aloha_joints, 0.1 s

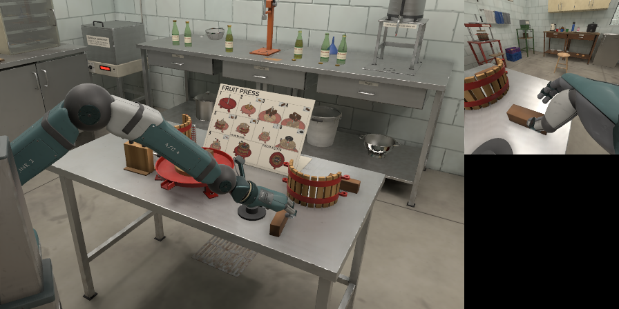R joints 98 46 88 -6 54, -9 -730 83, 42 -48 -77, -75 -66 0, 46, tips 15 16 124, 21 78 126, 4 77 125. Torso joints 518. Base. Camera -787 -196 716, 80 -40 -44, -44 -90 1
[1.714, 0.802, 1.532, -0.108, 0.944, 0.48, 0.015, 0.016, 0.124, 0.021, 0.078, 0.126, 0.004, 0.077, 0.125, 0.518, 0.000, 0.000, 0.000]

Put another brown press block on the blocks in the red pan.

[1.714, 0.812, 1.531, -0.117, 0.944, 0.48, 0.015, 0.016, 0.124, 0.021, 0.078, 0.125, 0.004, 0.078, 0.125, 0.518, 0.000, 0.000, 0.000]
